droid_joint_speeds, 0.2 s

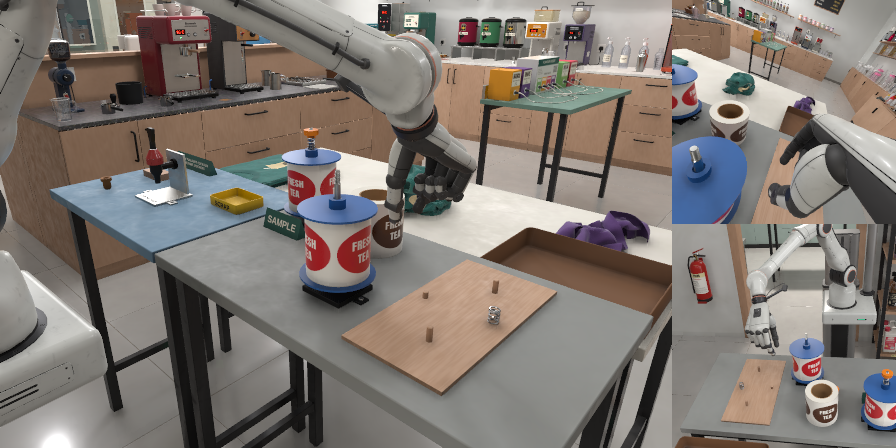R joints 40 26 89 30 55 -69, 648 -301 198, 5 27 -96, 99 -12 1, 20, tips 21 37 176, 22 97 178, 9 60 103, -14 57 93, -30 55 84. Torso joints 571. Camera -44 -753 507, 69 62 -38, 67 -75 0

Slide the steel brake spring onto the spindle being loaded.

[0.16, 0.61, -0.66, -0.10, 0.13, -0.07, 0.85, 0.000, 0.000, 0.000, 0.000, 0.000, 0.000, 0.000, 0.000, 0.000, 0.000, 0.000, 0.000, 0.000, 0.003, 0.005, 0.000]
